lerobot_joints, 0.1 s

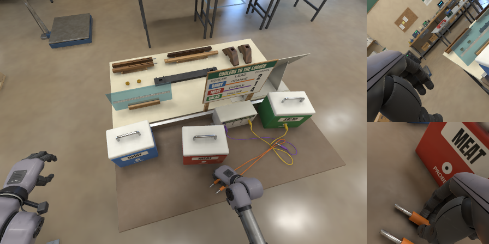R joints -21 1 109 17 -55 -25, 334 -229 794, -4 4 -100, 94 34 -3, 8, tips 15 36 124, 22 60 125, 5 57 124, -11 40 63, -27 38 57. L joints -12 46 126 20 -50 20, 490 394 1075, 38 8 -92, -92 17 -36, 40, tips 15 -19 124, 23 -75 126, 5 -74 125, -13 -75 122, -34 -75 110. Torso joints 563. Base. Head -15 60. Camera 225 -17 1659, 48 -13 -87, -26 -97 0
{"right_j1.pos": -21.4, "right_j2.pos": 0.6, "right_j3.pos": 108.7, "right_j4.pos": 17.1, "right_j5.pos": -55.2, "right_j6.pos": -24.7, "right_grip.pos": 8, "right_thumb_x.pos": 14.9, "right_thumb_y.pos": 36.0, "right_thumb_z.pos": 123.9, "right_index_x.pos": 21.6, "right_index_y.pos": 60.1, "right_index_z.pos": 125.1, "right_middle_x.pos": 5.0, "right_middle_y.pos": 57.0, "right_middle_z.pos": 124.5, "right_ring_x.pos": -11.4, "right_ring_y.pos": 40.4, "right_ring_z.pos": 63.2, "right_little_x.pos": -27.2, "right_little_y.pos": 38.0, "right_little_z.pos": 57.4, "left_j1.pos": -12.2, "left_j2.pos": 45.6, "left_j3.pos": 125.7, "left_j4.pos": 20.0, "left_j5.pos": -49.5, "left_j6.pos": 20.4, "left_grip.pos": 42, "left_thumb_x.pos": 14.8, "left_thumb_y.pos": -19.1, "left_thumb_z.pos": 124.3, "left_index_x.pos": 23.0, "left_index_y.pos": -74.5, "left_index_z.pos": 125.6, "left_middle_x.pos": 5.0, "left_middle_y.pos": -74.0, "left_middle_z.pos": 125.3, "left_ring_x.pos": -13.2, "left_ring_y.pos": -74.6, "left_ring_z.pos": 121.8, "left_little_x.pos": -34.0, "left_little_y.pos": -75.2, "left_little_z.pos": 109.6, "t1.pos": 562.7, "forward.pos": 0.0, "left.pos": 0.0, "turn_left.pos": 0.0, "pan.pos": -15.0, "tilt.pos": 60.0}

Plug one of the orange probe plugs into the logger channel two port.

{"right_j1.pos": -21.6, "right_j2.pos": 0.7, "right_j3.pos": 109.7, "right_j4.pos": 16.9, "right_j5.pos": -56.4, "right_j6.pos": -24.2, "right_grip.pos": 0, "right_thumb_x.pos": 16.1, "right_thumb_y.pos": 48.7, "right_thumb_z.pos": 119.7, "right_index_x.pos": 20.6, "right_index_y.pos": 52.9, "right_index_z.pos": 123.3, "right_middle_x.pos": 5.0, "right_middle_y.pos": 51.0, "right_middle_z.pos": 122.7, "right_ring_x.pos": -11.4, "right_ring_y.pos": 40.4, "right_ring_z.pos": 60.2, "right_little_x.pos": -27.1, "right_little_y.pos": 38.0, "right_little_z.pos": 56.2, "left_j1.pos": -12.2, "left_j2.pos": 45.6, "left_j3.pos": 125.7, "left_j4.pos": 20.1, "left_j5.pos": -49.6, "left_j6.pos": 20.3, "left_grip.pos": 42, "left_thumb_x.pos": 15.1, "left_thumb_y.pos": -19.3, "left_thumb_z.pos": 124.2, "left_index_x.pos": 23.2, "left_index_y.pos": -73.9, "left_index_z.pos": 125.8, "left_middle_x.pos": 5.0, "left_middle_y.pos": -73.7, "left_middle_z.pos": 124.8, "left_ring_x.pos": -13.6, "left_ring_y.pos": -74.3, "left_ring_z.pos": 121.8, "left_little_x.pos": -34.3, "left_little_y.pos": -75.4, "left_little_z.pos": 109.5, "t1.pos": 562.6, "forward.pos": 0.0, "left.pos": 0.0, "turn_left.pos": 0.0, "pan.pos": -15.0, "tilt.pos": 60.0}
